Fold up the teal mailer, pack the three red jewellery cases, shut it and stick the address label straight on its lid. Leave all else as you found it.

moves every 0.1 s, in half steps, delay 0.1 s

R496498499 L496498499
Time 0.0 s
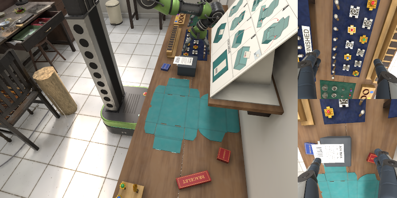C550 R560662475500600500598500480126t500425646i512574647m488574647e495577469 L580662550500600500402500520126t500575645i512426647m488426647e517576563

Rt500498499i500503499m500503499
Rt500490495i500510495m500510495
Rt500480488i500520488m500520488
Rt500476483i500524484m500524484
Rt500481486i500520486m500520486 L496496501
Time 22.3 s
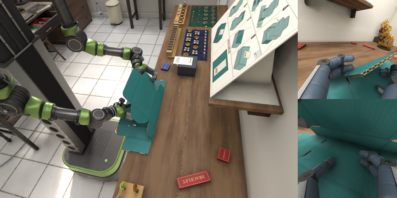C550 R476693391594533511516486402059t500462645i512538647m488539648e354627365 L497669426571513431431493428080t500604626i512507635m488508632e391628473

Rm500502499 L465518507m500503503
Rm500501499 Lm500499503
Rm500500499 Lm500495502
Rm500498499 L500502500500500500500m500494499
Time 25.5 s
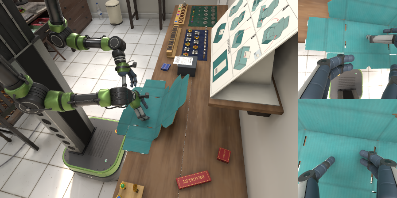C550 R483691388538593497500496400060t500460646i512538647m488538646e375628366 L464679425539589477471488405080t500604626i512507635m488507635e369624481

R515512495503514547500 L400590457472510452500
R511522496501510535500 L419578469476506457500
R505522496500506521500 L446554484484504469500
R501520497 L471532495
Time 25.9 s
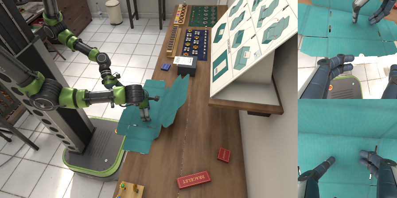C550 R485693387513599497493498400060t500461645i512538647m488538646e391625367 L449692417558572462462483409080t500604626i512507635m488507635e358618494

R499518496
L499504498499500498500
hold
hold
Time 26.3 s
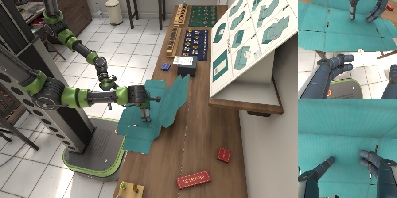C550 R485693387509600498493498400060t500461645i512538647m488538646e394624367 L447695417561568461461483410080t500604626i512507635m488507635e358617498

hold
Rm500500501 L504526494
L510550491
L525564486
L539560483
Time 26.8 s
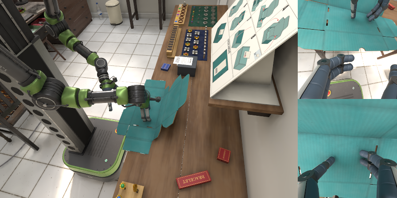C550 R485693387509600498493498400060t500461645i512538647m488538646e394624367 L447698416561568461461483410080t500604626i512507635m488507635e360618497

L557540482
L564518484
Rm500500501 L547480489501500504500
L522446495502500508500
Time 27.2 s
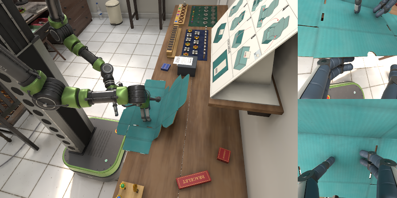C550 R485693387509600498493498400060t500461645i512538647m488538646e394624367 L455706414561568460461483410080t500604626i512507635m488507635e367623490

L515418493504500511500i500501499
L521410493505500515500i500503499
L541414489505500515500i500504498
Rm500499501 L559426487505500515500i500505498
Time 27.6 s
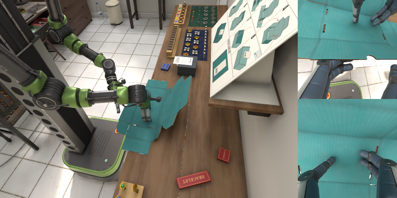C550 R486693387510599497492498400059t500462645i512538647m488539647e394624367 L458696413557572461462481409080t500604626i512506635m488507635e365622489

Rt500498501 L574446482504500513500i500505497
L584466481504500513500i500505497
Rm500499501 L581488483504500511500
Rm500499500 L572506483503500510500i500499500
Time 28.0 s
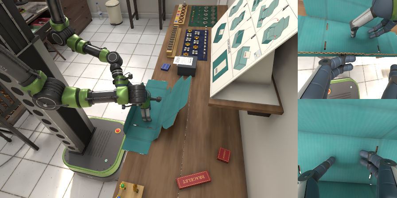C550 R486693387510599497492498400059t500462645i512538647m488538647e394624367 L468687411551577463464480409078t500604626i512510633m488507635e371625484

Rt500498501 L555516487502500508500i500493503
L537516490i500488507
L506504498500500500500i500484509
L475492506499500496500i500482510
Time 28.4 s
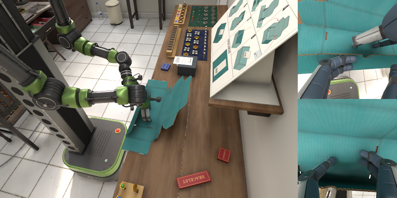C550 R486693387510599497492498400059t500461646i512538647m488538647e394624367 L478688408548580464464480409078t500604626i512510632m488507635e381627479

Rt500498501 L436490516499500492500i500484509
L406492522498500488500i500491506
L391500527498500486500i500503501
L395502525496500487500i500509498
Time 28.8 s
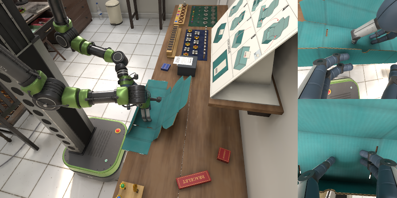C550 R486693387510599498492498400059t500461646i512538647m488538647e394624367 L471687410550578463464481409086t500604626i512495641m488507635e374625482

Rt500497500 L424504518497500490500
hold
Rm500499500 L485500505
hold
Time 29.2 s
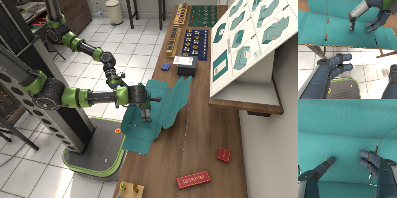C550 R486693387510599497492498400060t500461645i512538647m488538646e394624367 L457687413555574462463482409082t500604626i512503639m488507635e363621491

Rt500497501 L498500501
Rm500499501
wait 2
L499502498
hold
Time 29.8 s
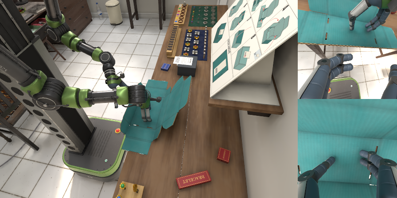C550 R486693387510599497492498400060t500461645i512538647m488538647e394624367 L457687413555574462462481409081t500604626i512504639m488507635e362621491

hold
Rt500497501
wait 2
R480506511497500499500 L499494511508498512500t500472518i500458508m500455512
R469496522497502497500 L499490521516496524500t500459519
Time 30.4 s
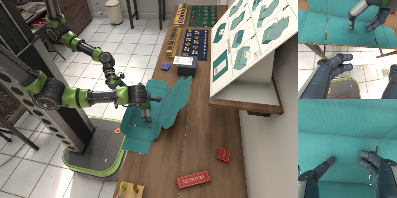C550 R486693387510599497492498400060t500461645i512538647m488538647e394624367 L457688413555574462462481409082t500603627i512503639m488506635e362621491

R453494536 L500486532524492534500t500464515
R445494545498504494500 L499486536527492538500t500478505
R438498547498504494500m500500499 L498484539527490538500t500485501
R436502542t500501499m500501499 L500486544527492538500t500487500
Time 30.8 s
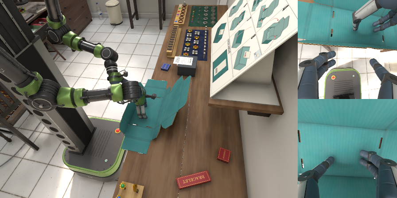C550 R479692392511599496490497401062t500458646i512538647m488537647e387626368 L457686418541587474468486406082t500563645i512463647m488463647e364622489

R446504528t500502499 L504486558525492538500t500488500
R459504517499498498500m500501500 L515486573522494537500t500488500
R469502508 L525486591513496527500t500487500
R473500507500496500500t500501500 L536488604506498517500t500497500i500502500m500502500
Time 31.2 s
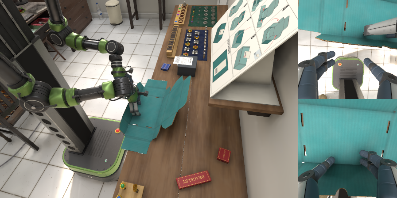C550 R471693397513599495489496401060t500460645i512538647m488538646e378627368 L457684428523596487474493404068t500547645i512462647m488462647e368624483

R476500504500496500500 L541490615496500508500t500489499i500510499m500510499
L541492613495502504500t500498500i500501500m500501500
R500498494 L529494583494502500500t500486498i500507499m500507499
R520494483 Lt500500501i500495500m500494500
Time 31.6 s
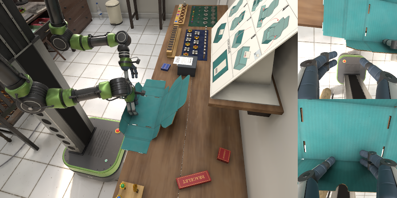C550 R468693398513599495491496400060t500461645i512538647m488538646e375628367 L464682446518597486475491404055t500539645i512467646m488467646e372625474

R540492466499498496500
R551492450498500494500 Lt500505501
R556494438499500490500
R555498436498500488500
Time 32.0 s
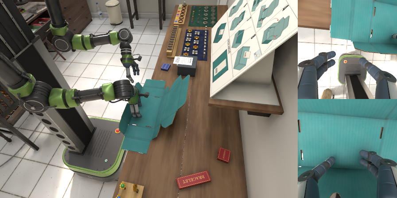C550 R474692392515599495492496400060t500461645i512538647m488538646e378627367 L465682449518597485474489404059t500539646i512463646m488462646e374626472

R540510449
R526522469
R512520484
R502516493497500499500
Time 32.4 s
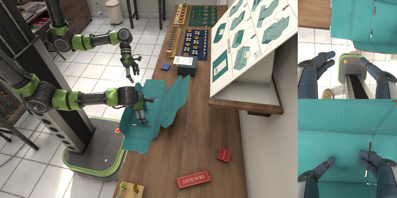C550 R481693385520598495492497400060t500461645i512538647m488538646e383627366 L465682449518597485474490404060t500539646i512463646m488462646e374626472

L500500500
hold
hold
Rt500502501
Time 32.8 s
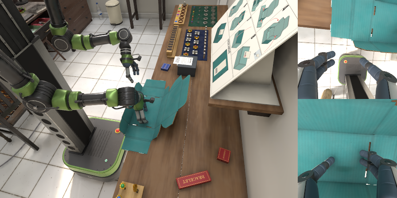C550 R481693384520598495492497400061t500460645i512538647m488537646e384627366 L465682450518597485474490404060t500539646i512463646m488462646e374626472

hold
Rm500502501 L504500499
hold
hold
Rt500503501
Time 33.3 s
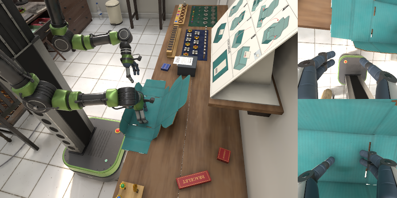C550 R481693384520598495492497400060t500460645i512538647m488537646e384627366 L465682449518597485474490404060t500539646i512463646m488462646e374626472

hold
Rm500502501
Rt500503501
L504512499
Rm500502501 L511536501501502502500
L526544496
L549532489
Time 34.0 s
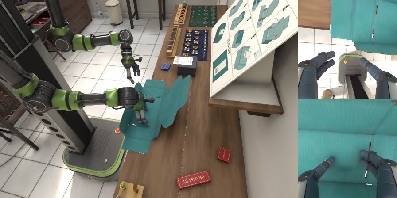C550 R481693384520598496492497400060t500460646i512538647m488538646e384627366 L466685450517597485474490404060t500539646i512463646m488462646e375626472

Rm500503501 L566512477498502501500
L572500464494502500500
L568496451492502501500
Rt500503500 L558494437492502501500
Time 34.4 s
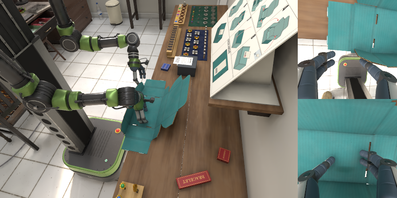C550 R481693384520598496492497400060t500461646i512538647m488538647e384627366 L474688447517597483473488404059t500539646i512463646m488462646e384628473

L541496426494500502500
L524498419498500501500
L503504417502498499500t500502500
Rt500502501 L482510418508498498500
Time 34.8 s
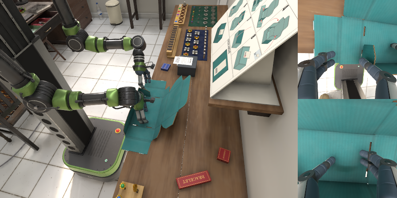C550 R482693384520598495492497400059t500462645i512538647m488539647e384627366 L483687434516597480472485405058t500537645i512463646m488462646e393628473

Rm500501501 L467518429510498497500t500503500
L458520446510498497500
Rt500502501 L458518467508498498500
L462514481506498498500
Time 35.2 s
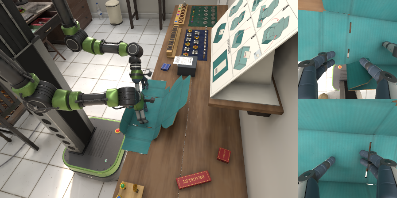C550 R482693384520598495492497400060t500461646i512538647m488538647e384627366 L478690424518597485474490404060t500539645i512463646m488462646e391628474

Rt500502500 L483504493
L509490503500500500500
Rt500501500 L543468518
L575448531497502505500
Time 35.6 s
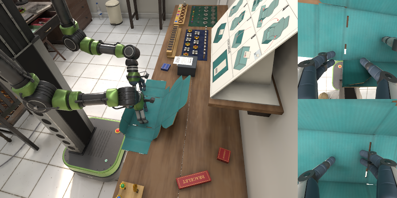C550 R482693384520598495492497400060t500461646i512538647m488538647e384627366 L475690423518597487474492404061t500540645i512463646m488462646e389628475

Rm500501500 L590432545500502506500
L597424555503500510500t500499500
L601434560506500513500
L610458561507498517500
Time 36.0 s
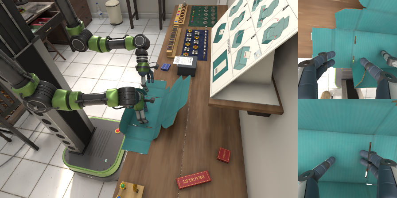C550 R482693384520598495492497400060t500461645i512538647m488538647e384627366 L490680430515598487474491404060t500540645i512463646m488462646e400628472

L619484556506500519500
L624506553504500520500
L623524542497500518500
L617542530488500516500
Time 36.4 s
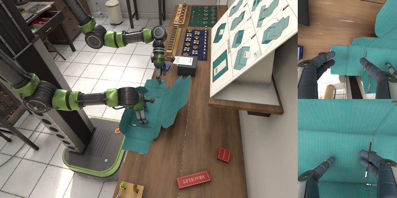C550 R482693384520598495492497400060t500461645i512538647m488538646e384627366 L509677439504599490475491404060t500540645i512463646m488462646e422624470

Rt500501501m500500501 L597554513479502513500
L570560494471502509500
L545562483468500506500
L524548482476500504500
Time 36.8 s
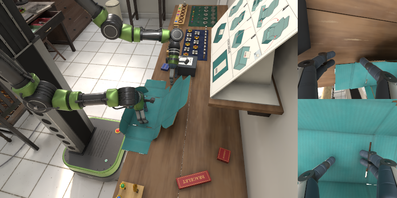C550 R482693384520598495492497400060t500461645i512538647m488538647e384627366 L524686440496597478475478406060t500540645i512463646m488462646e445613471

hold
L500512494494500500500
hold
hold
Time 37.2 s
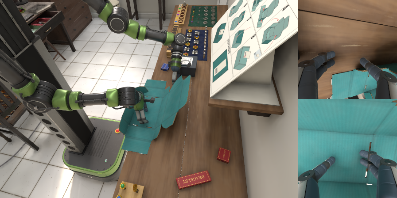C550 R482693384520598495492497400060t500461646i512538647m488538647e384627366 L526691439495595470475469408060t500540645i512463646m488462646e455605472

hold
L487500498499500496500
Rt500500501 L470500499498500492500
L446498496496500487500
L429496494494500481500
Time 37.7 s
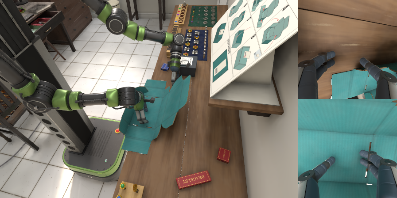C550 R482693384520598495492497400060t500461646i512538647m488538647e384627366 L525691438497595469475469408060t500540645i512463646m488462646e452608473

L420492486497500478500
L417490476501500479500
L420490461508500480500
Rm500499500 L429486449513498483500
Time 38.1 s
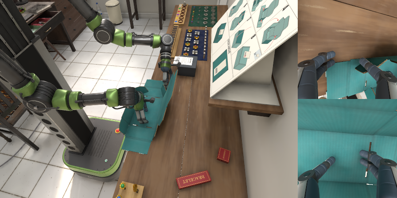C550 R482693384520598495492497400060t500461646i512538647m488538647e384627366 L513690437508594467472470409059t500538645i512463646m488462646e431620472

L442488437519496488500
L453492427521496493500t500501500
L470500421522496495500
L487508420520496496500t500502500
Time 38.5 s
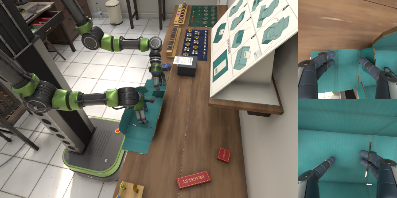C550 R482693384520598495492497400060t500461646i512538647m488538647e384627366 L503688428515596476471481406059t500538645i512463646m488462646e416625470

Rt500499500 L505516429516496497500
Rt500499500 L518520444511496496500
Rt500500499 L523518459508498498500
R497516499t500501500 L519512475
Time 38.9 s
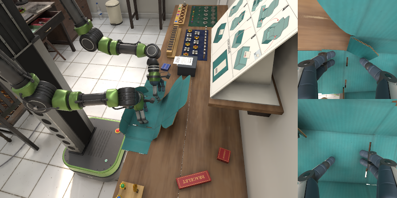C550 R482693384520598495492497400060t500460645i512538647m488538646e384627366 L503690417518597486473491404060t500539645i512463646m488462646e416625466

Rm500500501 L503500495
Rt500501501 L484484516498500501500
L464466539496500501500t500501501
L453448557494500502500
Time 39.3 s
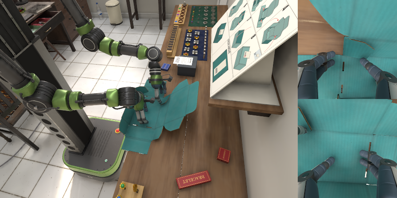C550 R482693384520598495492496400060t500460645i512538647m488538646e384627366 L504691415518598487473493404060t500540645i512463646m488462646e418625465

L455434569497500503500
Rt500502501m500501501 L463426575499502504500t500499500
L470420577500500506500
L475424573502500506500
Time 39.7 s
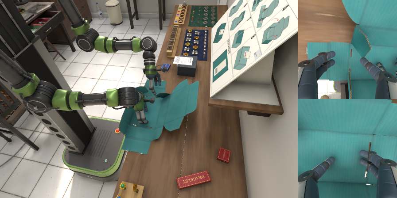C550 R482693384520598495492496400060t500460645i512538647m488538646e384627366 L497681425517597485473490404061t500540646i512463646m488462646e409627469

Rt500501501 L483444552
L490470528501500504500
hold
Rt500501501 L501496502
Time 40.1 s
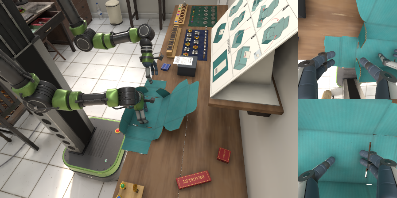C550 R482693384520598495492497400060t500461645i512538647m488538647e384627366 L494671434515598485474490404060t500540646i512463646m488462646e406627471

hold
hold
L486524542485484505500
L473548584470466510500
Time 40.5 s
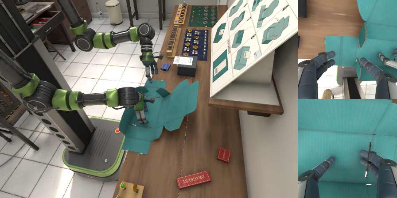C550 R482693384520598495492497400060t500461646i512538647m488538647e384627366 L494670435514598485474489404060t500540646i512463646m488462646e406627471

L461568622456452514500
Rt500502501 L458572631452446513500
L457572634450446514500
L458572629452446513500
